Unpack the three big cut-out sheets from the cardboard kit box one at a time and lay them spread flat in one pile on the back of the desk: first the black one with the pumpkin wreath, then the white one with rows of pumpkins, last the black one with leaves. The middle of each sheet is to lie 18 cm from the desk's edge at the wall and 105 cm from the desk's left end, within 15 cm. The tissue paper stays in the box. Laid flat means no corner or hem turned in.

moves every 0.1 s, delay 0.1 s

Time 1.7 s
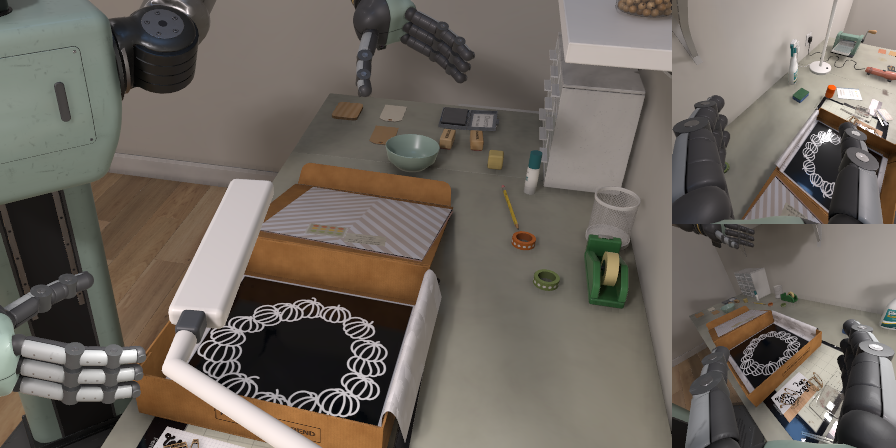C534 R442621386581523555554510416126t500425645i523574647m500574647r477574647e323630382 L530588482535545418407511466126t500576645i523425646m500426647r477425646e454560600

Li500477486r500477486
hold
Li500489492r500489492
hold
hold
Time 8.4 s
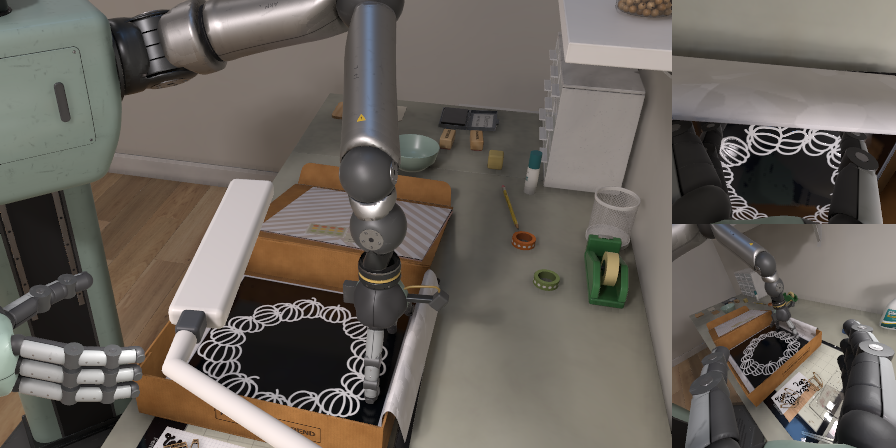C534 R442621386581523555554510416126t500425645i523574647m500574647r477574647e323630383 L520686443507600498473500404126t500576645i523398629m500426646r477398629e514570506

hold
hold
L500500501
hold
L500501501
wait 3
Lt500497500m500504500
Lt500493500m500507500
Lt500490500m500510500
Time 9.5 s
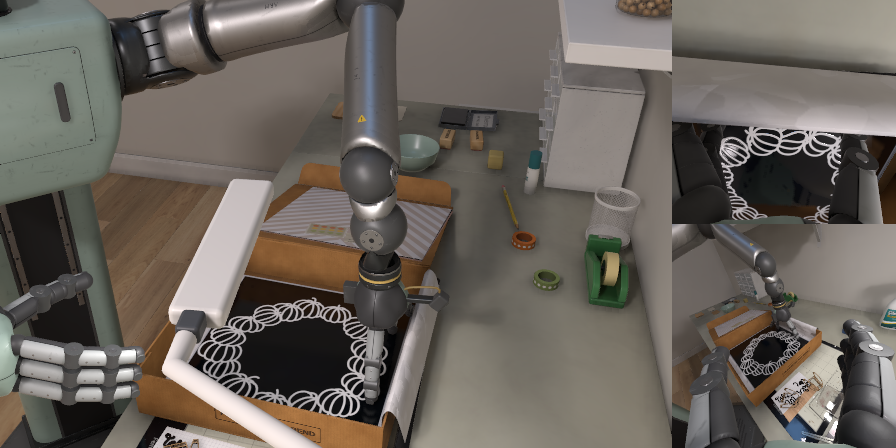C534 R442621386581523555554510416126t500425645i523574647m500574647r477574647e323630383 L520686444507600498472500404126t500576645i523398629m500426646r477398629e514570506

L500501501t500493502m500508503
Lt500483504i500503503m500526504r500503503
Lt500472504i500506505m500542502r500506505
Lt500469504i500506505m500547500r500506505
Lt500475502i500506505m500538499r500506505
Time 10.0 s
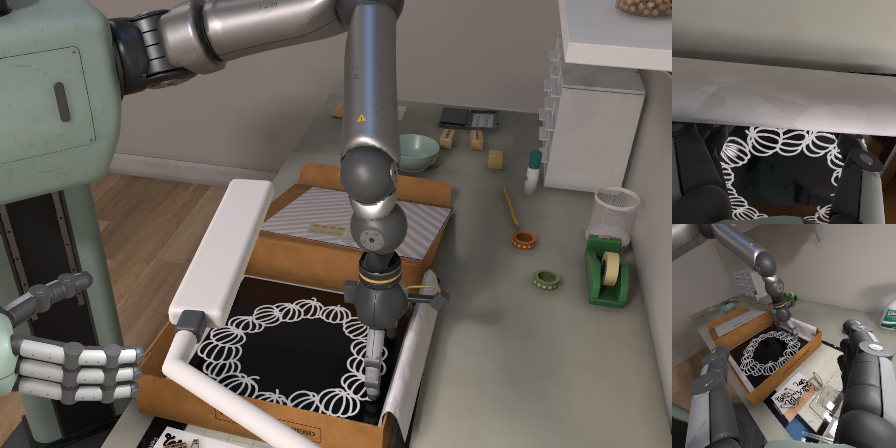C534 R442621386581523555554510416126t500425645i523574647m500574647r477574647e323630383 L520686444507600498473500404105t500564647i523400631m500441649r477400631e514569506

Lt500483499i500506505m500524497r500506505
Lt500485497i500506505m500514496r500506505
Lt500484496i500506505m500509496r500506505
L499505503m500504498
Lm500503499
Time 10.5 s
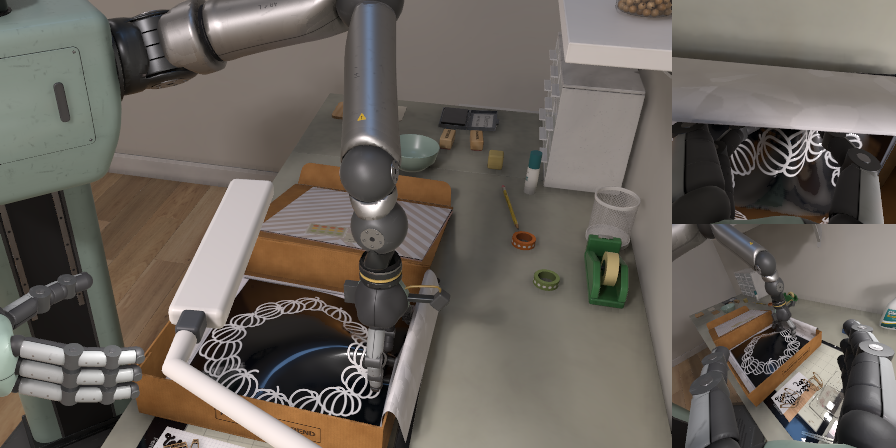C534 R442621386581523555554510416126t500425645i523574647m500574647r477574647e323630383 L520686443507600497472499404063t500548647i523408638m500466647r477409638e514569506

Lt500492499i500500499m500502500r500500499
L500503503t500496500i500496497m500499500r500496497
L500502503t500499500i500491494m500495500r500491494
Lt500501500i500484487m500493500r500484487
L499502503i500486489r500486489
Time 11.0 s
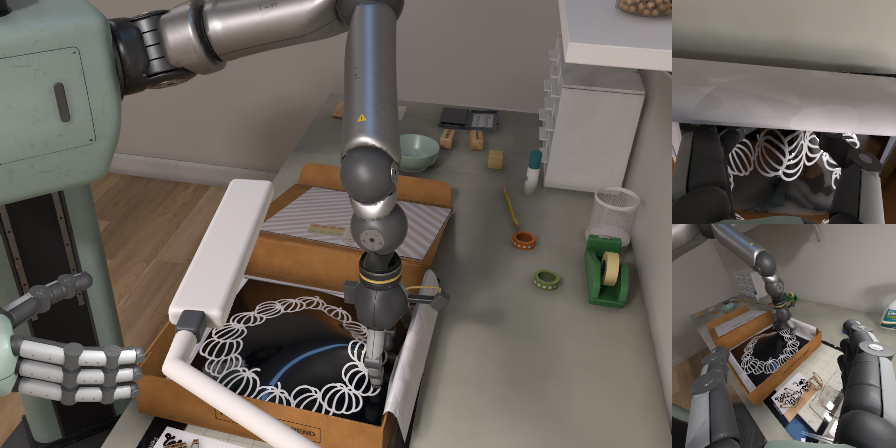C534 R442621386581523555554510416126t500425645i523574647m500574647r477574647e323630383 L520686443507600497472499404062t500543645i523413641m500464646r477413641e514569506

Lm500499500
Lt500499500m500500501
Lt500496500i500498498m500507500r500498498
Lt500491499i500502502m500515499r500502502
Lt500485499i500505504m500524497r500505504
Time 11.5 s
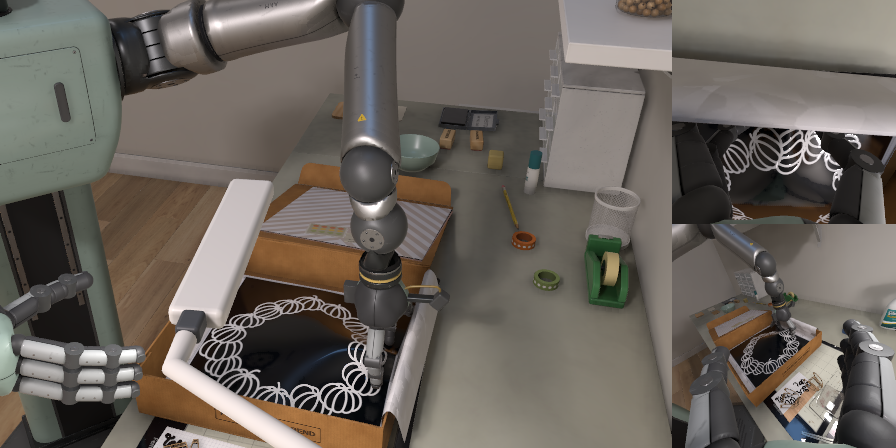C534 R442621386581523555554510416126t500425645i523574647m500574647r477574647e323630383 L520686443507600498473500404074t500546645i523398630m500454647r477398630e514569506

Lt500483498i500506505m500526496r500506505
Li500506505m500519498r500506505
Lt500488499i500506505m500510499r500506505
Lt500490500i500507505r500507505
Lt500489499i500504503m500510498r500504503
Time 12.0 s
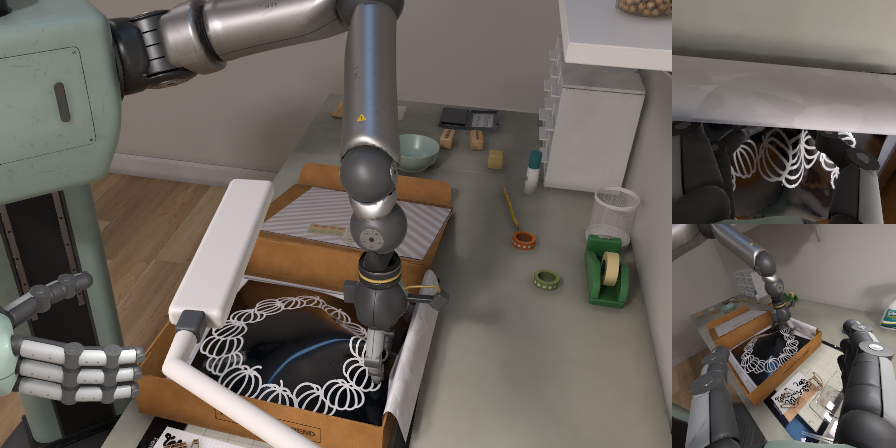C534 R442621386581523555554510416126t500425645i523574647m500574647r477574647e323630383 L520686443507600497472499404047t500536644i523405636m500471645r477405636e514569506

Lt500481496i500501501m500523493r500501501
L500502502t500473492i500501501m500535486r500501501
Lt500473492m500534486
Lt500476492m500526489
Lt500481494m500517494
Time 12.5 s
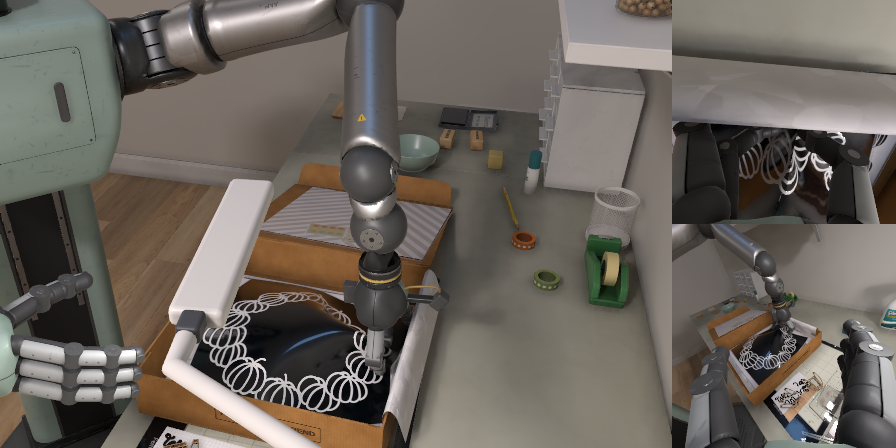C534 R442621386581523555554510416126t500425645i523574647m500574647r477574647e323630383 L520686443507600498472499404007t500519641i523409639m500494638r477409639e514569506

Lt500482494i500501501m500516494r500501501
Lt500482493m500517492
Lt500481493m500519491
Lt500481492
Lt500481492m500520490
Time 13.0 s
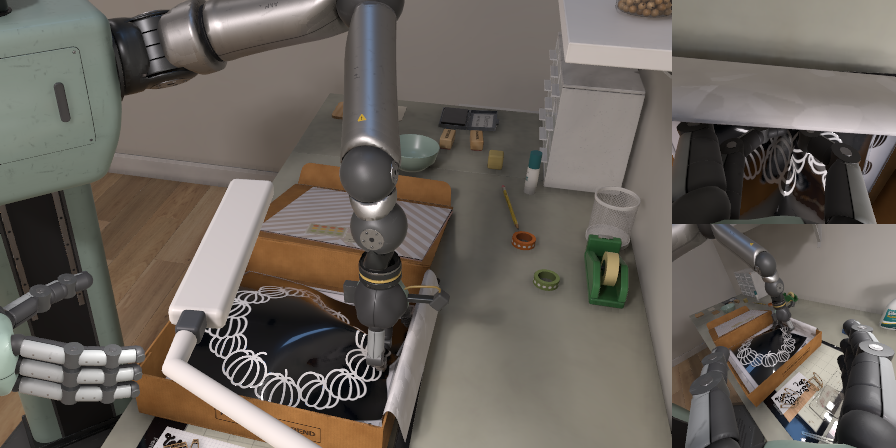C534 R442621386581523555554510416126t500425645i523574647m500574647r477574647e323630383 L520686443507600497472499404000t500513642i523412640m500496640r477412640e514569506

L499500502t500482492m500519490
L498493503500500497500t500484493m500516492
L496484503499500493500t500485494m500515493
L493470502497499489500t500486494m500514494
L491458502496499486500t500487495m500513495
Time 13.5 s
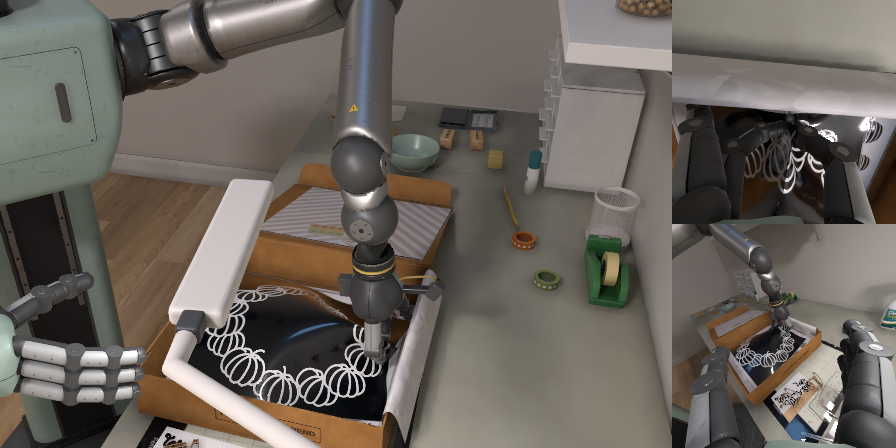C534 R442621386581523555554510416126t500425645i523574647m500574647r477574647e323630383 L520681444513599496473500404000t500513643i523412641m500496641r477412641e514567507

L491451502496499484500
L492448502497499484500e488472503
L493447502497499485500
L495447501497500487500
L497447500497500489500
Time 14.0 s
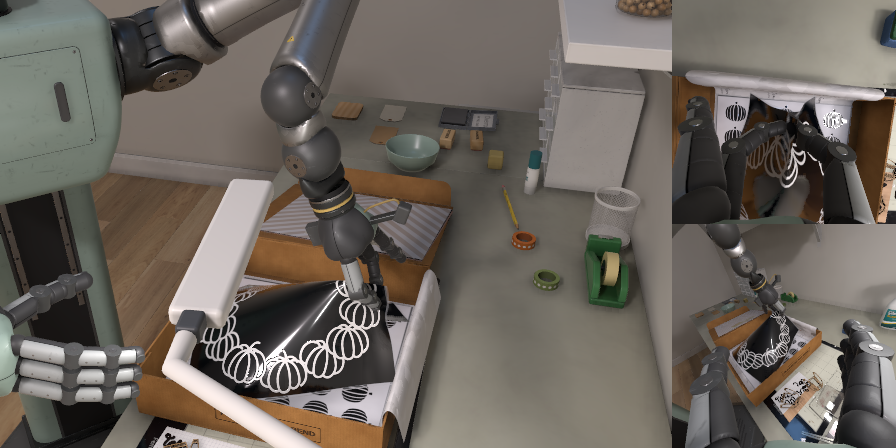C534 R442621386581523555554510416126t500425645i523574647m500574647r477574647e323630383 L516654445541591489474500403000t500513644i523412641m500496642r477412641e508552512

L498447501498499490500
L499446501498499491500m500512495e484477508
L500446500498500492500e479474510
L501446500498500493500e473470511
L501446500499500493500
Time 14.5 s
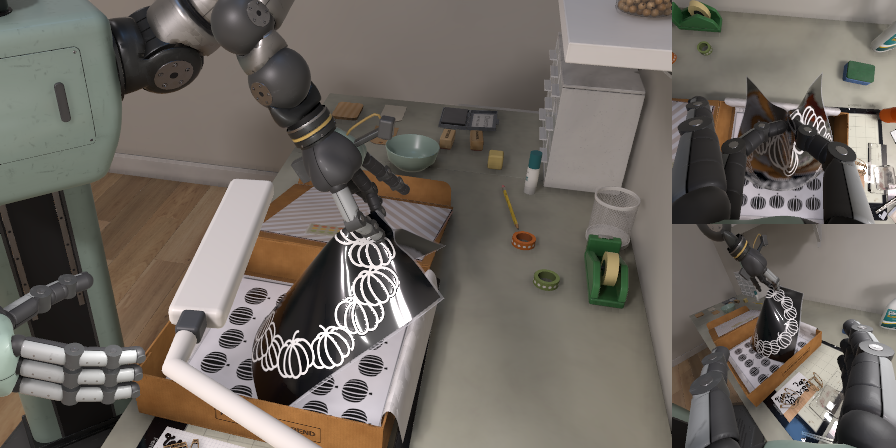C534 R442621386581523555554510416126t500425645i523574647m500574647r477574647e323630383 L516625445556582485474500403000t500513644i523412641m500496642r477412641e498537518

L501447500499500493500
L501447500498500493500m500513494
L501450500498500493500
L500456500498500494500
L500467500499500495500
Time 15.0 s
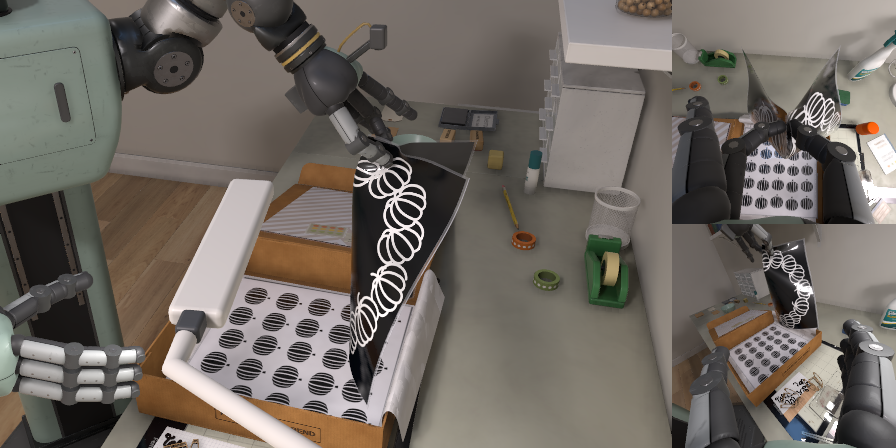C534 R442621386581523555554510416126t500425645i523574647m500574647r477574647e323630383 L517600444564575483474500403000t500512644i523412641m500495643r477412641e486526525

L500479501500500496500
L500489501
hold
hold
L500500501
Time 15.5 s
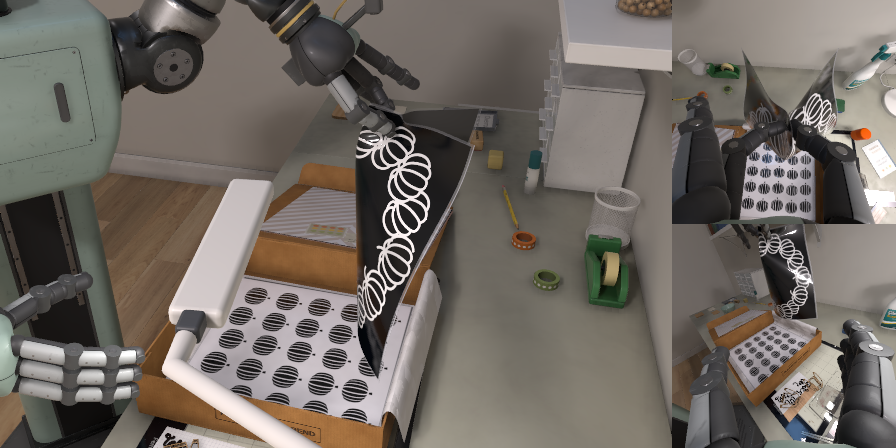C534 R442621386581523555554510416126t500425645i523574647m500574647r477574647e323630383 L517589444568571483474501403000t500512644i523412641m500495643r477412641e481522527

hold
hold
hold
hold
hold
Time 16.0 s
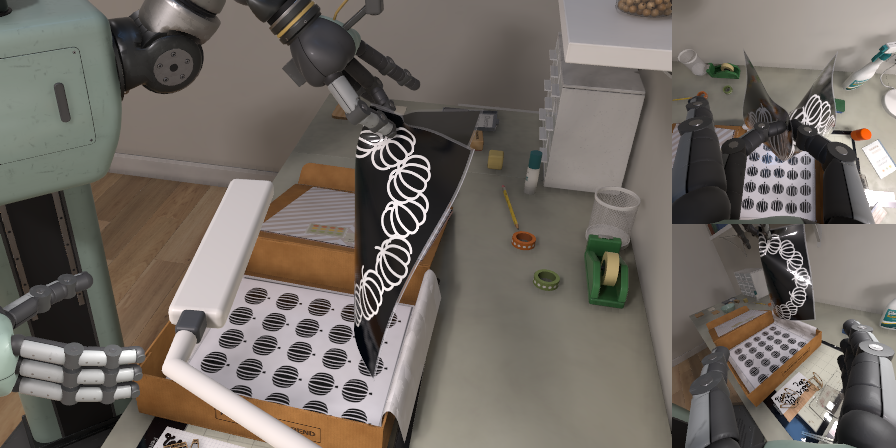C534 R442621386581523555554510416126t500425645i523574647m500574647r477574647e323630383 L517589444569571483474501403000t500512644i523412641m500495643r477412641e481523527

hold
hold
hold
hold
hold
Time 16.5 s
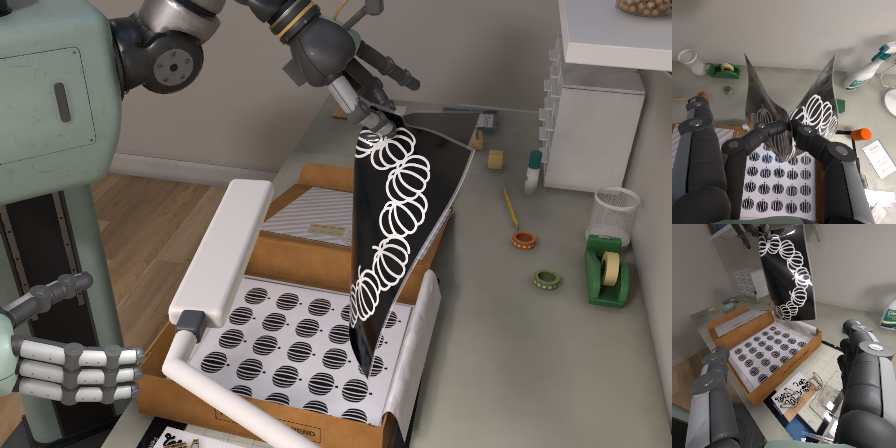C534 R442621386581523555554510416126t500425645i523574647m500574647r477574647e323630383 L517589444569571483474501403000t500512644i523412641m500495643r477412641e481523527

hold
hold
hold
hold
hold
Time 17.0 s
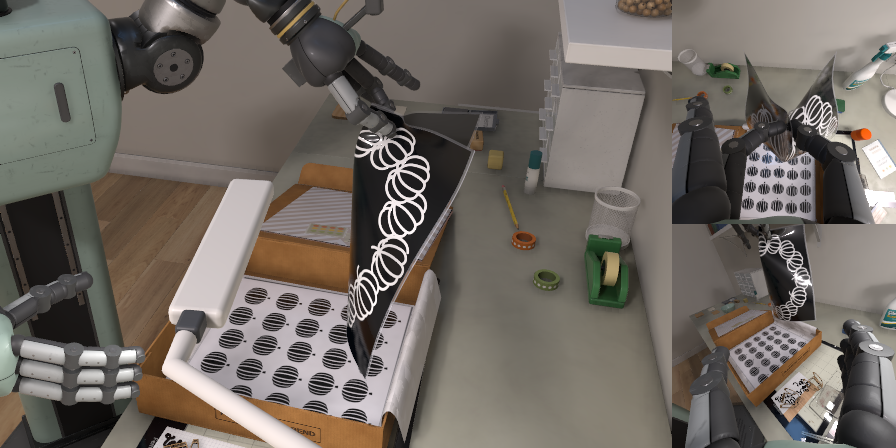C534 R442621386581523555554510416126t500425645i523574647m500574647r477574647e323630383 L517589444569571483474501403000t500512644i523412641m500495643r477412641e481523527

hold
hold
hold
hold
hold
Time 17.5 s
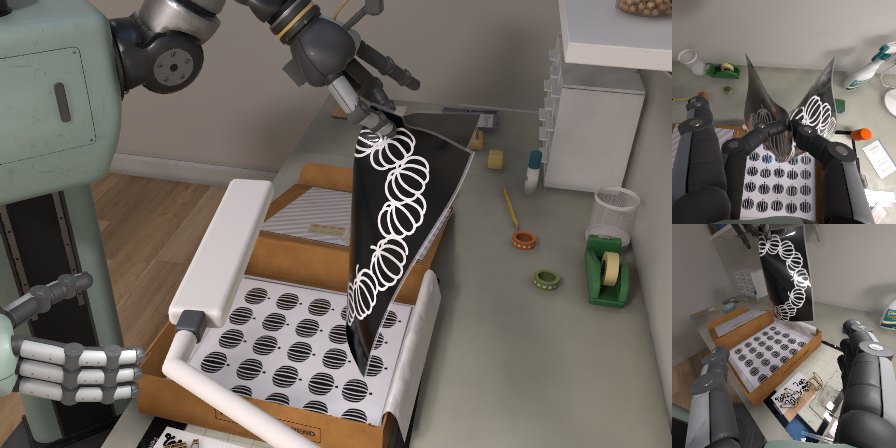C534 R442621386581523555554510416126t500425645i523574647m500574647r477574647e323630383 L517589444569571483474501403000t500512644i523412641m500495643r477412641e481523527

hold
hold
hold
hold
hold
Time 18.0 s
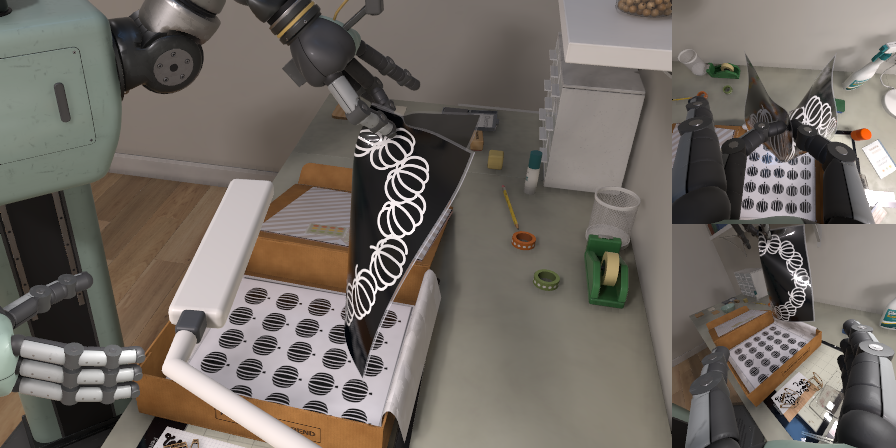C534 R442621386581523555554510416126t500425645i523574647m500574647r477574647e323630383 L517589444569571483474501403000t500512644i523412641m500495643r477412641e481523527

hold
L508496499499500500500
L519493497499500499500
L531490495499499498500
L540487493499499497500
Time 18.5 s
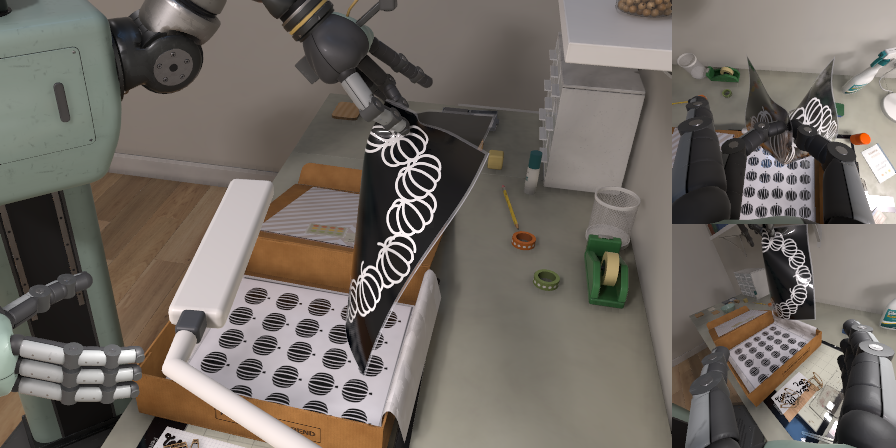C534 R442621386581523555554510416126t500425645i523574647m500574647r477574647e323630383 L521588443569570482474500403000t500512644i523412641m500495643r477412641e482523527

L546484491499499497500
L549483491498499496500
L546484492
L541485493499500497500e509507490
L530489495499500497500e508506490
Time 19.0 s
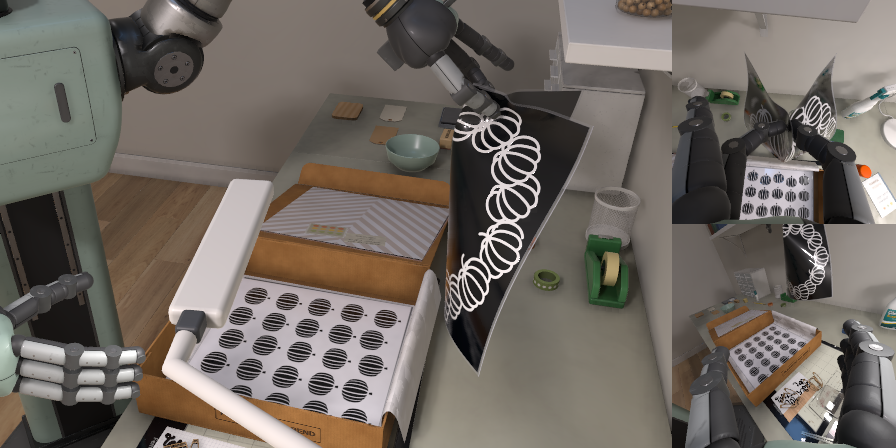C534 R442621386581523555554510416126t500425645i523574647m500574647r477574647e323630383 L548579438572567482476500403000t500512644i523412641m500495643r477412641e486526524

L519492497
L508495499499500498500
hold
hold
hold
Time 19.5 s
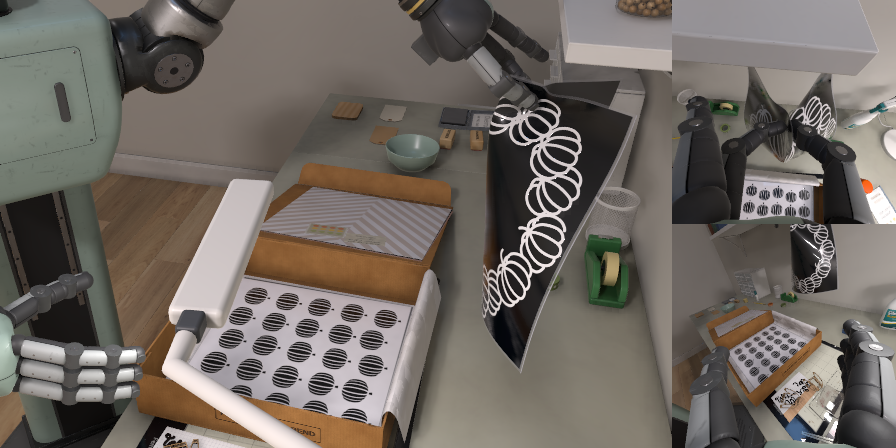C534 R442621386581523555554510416126t500425645i523574647m500574647r477574647e323630383 L556577436574564482476500403000t500512644i523412641m500495643r477412641e488528522

hold
hold
hold
L498499501
hold
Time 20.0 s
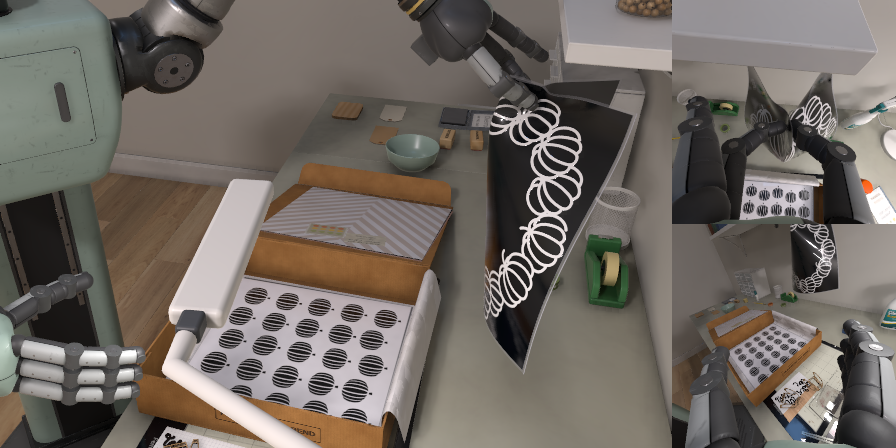C534 R442621386581523555554510416126t500425645i523574647m500574647r477574647e323630383 L556577436574564481476499403000t500512644i523412641m500495643r477412641e489528522

hold
hold
hold
R499500501 L499500501
R499504501e501505500 L499504501e500506496
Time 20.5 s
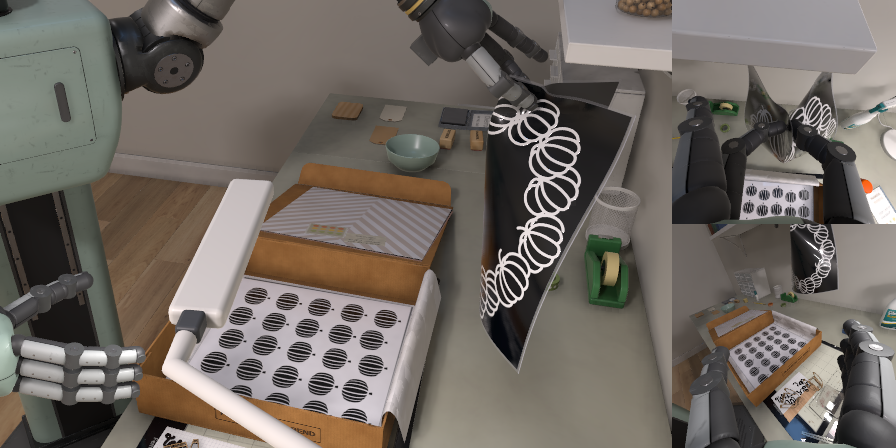C534 R442621386581523555554510416126t500425645i523574647m500574647r477574647e323630383 L556577436574564481476499403000t500512644i523412641m500495643r477412641e488528522

R499511501e502511499 L499511501e500512496
R499517501e502517499 L499517501e500518496
R499521500e501520500 L499521500e501521496
R499525501e501523501 L499525501e502523497
R499525501e501523501 L499525501e502523497
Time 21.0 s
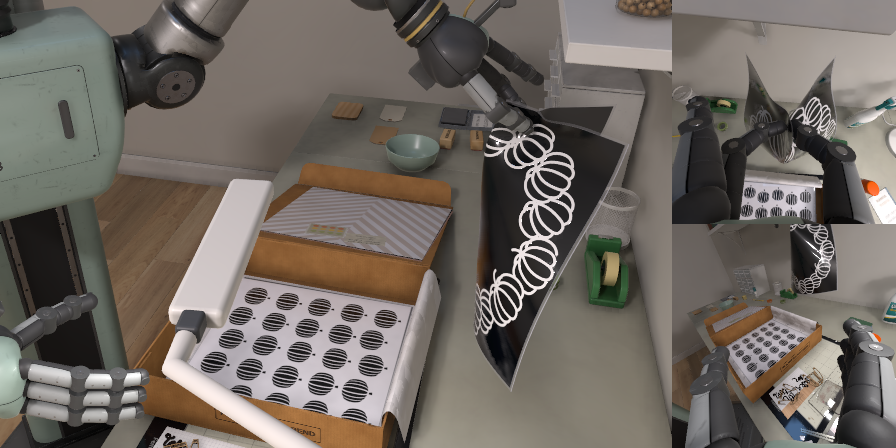C534 R442630386581523555554510416126t500425645i523574647m500574647r477574647e323637383 L556586436574564482476499403000t500512644i523412641m500495643r477412641e489534522

R499521501e501521500 L499521501e501522497
R499520501e501520499 L499519501e500521497
R499520501e501520499 L499519501e500521497
R499519501e502520499 L499519501e500521496
R499520501e502521499 L499520501e501522496
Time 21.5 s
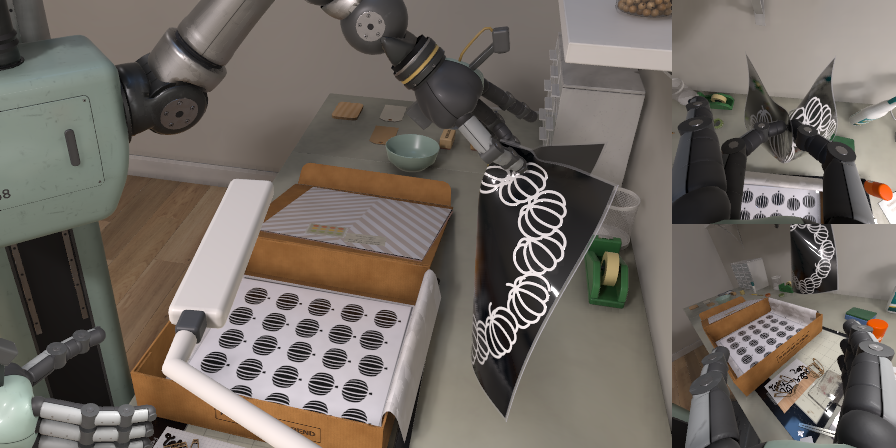C534 R442642386581523555554510416126t500425645i523574647m500574647r477574647e322649383 L556598436575564481476499403000t500512644i523412641m500495643r477412641e489546522

R500520501e502520499 L499519501e500521497
R500519500e502520499 L499519501e500521497
R499519500e502521499 L499520501e500522497
R499520501e501521500 L499520501e500522496
R499521501e501521500 L499520501e501522497
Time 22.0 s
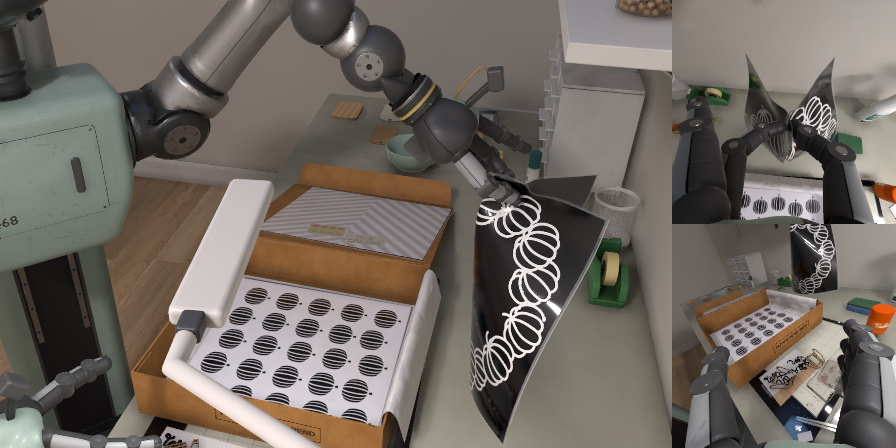C534 R442653386581523555554510416126t500425645i523574647m500574647r477574647e323661383 L556610436574564481476499403000t500512644i523412641m500495643r477412641e489558522

R499520501e501520500 L499519501e501521497
R499517501e502519499 L499516501e500520496
R499511501e502515498 L499511501e498517496
hold
hold
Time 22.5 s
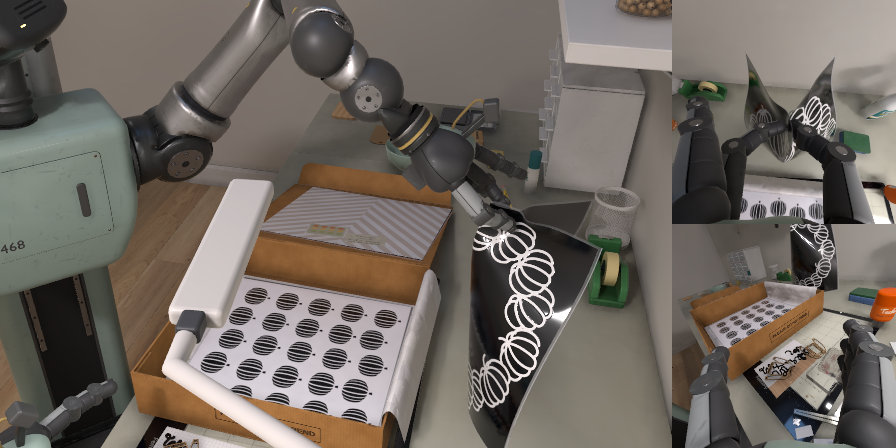C534 R442663386581523555554510416126t500425645i523574647m500574647r477574647e323671383 L556618436574564482476500403000t500512644i523412641m500495643r477412641e489569522

hold
hold
hold
hold
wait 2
L507502499500500501500
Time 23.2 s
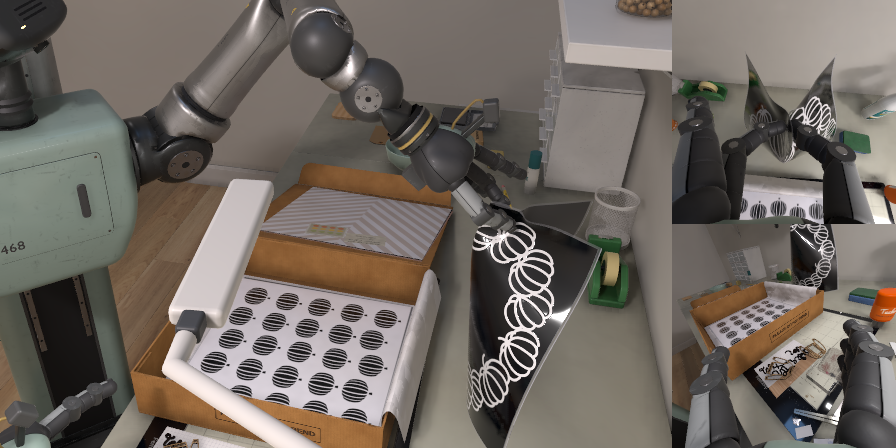C534 R442662386581523555554510416126t500425645i523574647m500574647r477574647e323671382 L556618436574564482476499403000t500512644i523412641m500495643r477412641e488569522

L516506497501500502500
L527513494501500503500
L534518492501500503500
L539524492501500502500e522523480
L540528492500500502500e524528480
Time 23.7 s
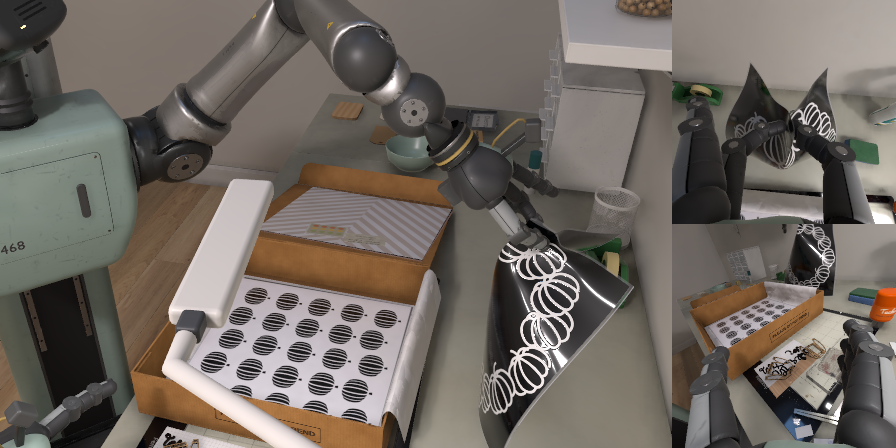C534 R442662386581523555554510416126t500425645i523574647m500574647r477574647e323671382 L568624433571568483476500403000t500512644i523412641m500495643r477412641e492572516

L540532493500500502500e525533480
L537532493500500501500e524535480
L534534494500500501500e519531480
L531536494500500501500e513526479
L525537494500500501500e510524480
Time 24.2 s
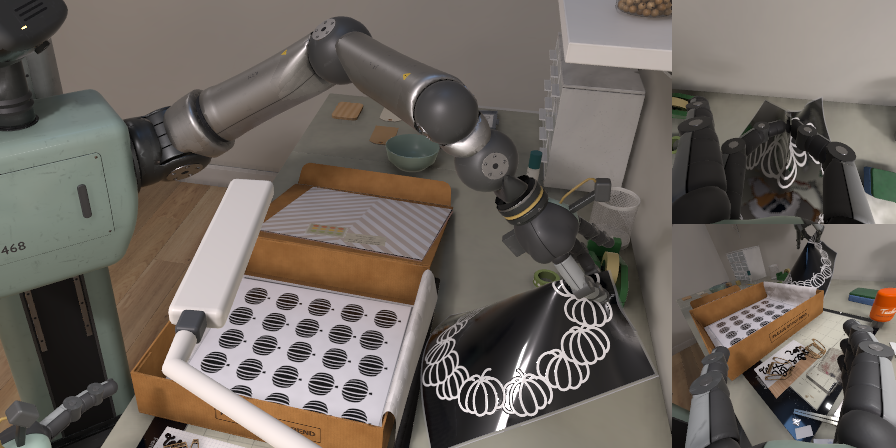C534 R442662386581523555554510416126t500425645i523574647m500574647r477574647e323672382 L589643428569571484477500403000t500512644i523412641m500495643r477412641e504589506

L521538495500500501500
L518538496500500501500
L516538497500500501500
L514538498500500501500
L514539498500500501500
